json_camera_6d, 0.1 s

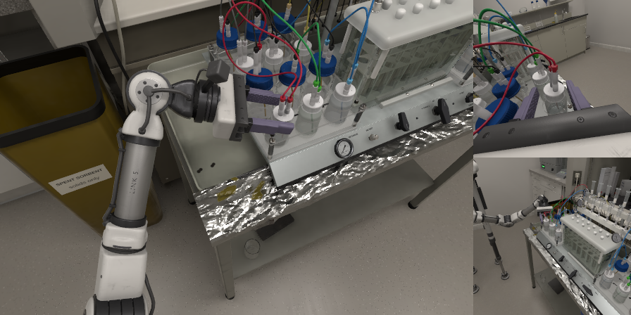R 81 -76 506, 97 10 24, 5 83 -56, 54. Camera 1283, -1 -56 -83
{"arm": {"position": [0.081, -0.076, 0.506], "rotation": [0.253, -0.549, -0.797, 0.047, 0.829, -0.557], "gripper": 0.054}}

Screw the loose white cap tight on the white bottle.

{"arm": {"position": [0.081, -0.076, 0.507], "rotation": [0.252, -0.564, -0.786, 0.117, 0.824, -0.554], "gripper": 0.054}}
